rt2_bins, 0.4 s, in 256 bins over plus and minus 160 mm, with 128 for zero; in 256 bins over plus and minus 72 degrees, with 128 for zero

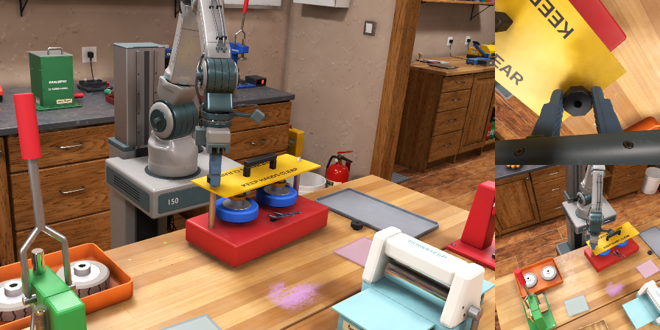R 449 -137 184, 1 0 -100, 86 -51 1, 31. Base. Camera 1319 -788 599, -72 61 -33, 63 77 7

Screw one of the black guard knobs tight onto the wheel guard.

0 128 128 128 129 128 43 255 128 128 128
